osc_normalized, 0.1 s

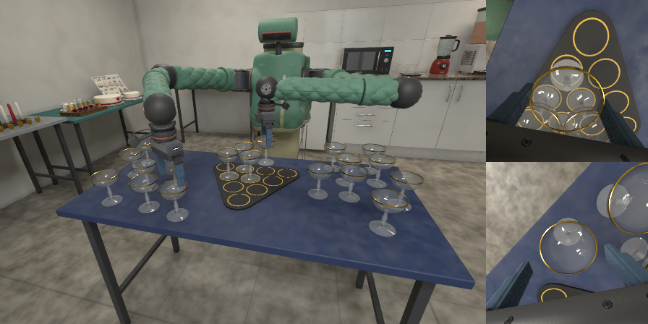R 1012 -173 869, 0 0 -100, -50 -87 0, 102. L 637 49 876, 0 0 -100, 93 38 0, 90. Base. Camera 1589 241 1220, -87 -27 -42, -28 96 -3

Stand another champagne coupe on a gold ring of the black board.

[-0.003, -0.002, -0.035, 0.000, 0.000, 0.000, -0.85, -0.007, 0.001, -0.037, 0.000, 0.000, 0.000, -0.57, 0.000, 0.000, 0.000]
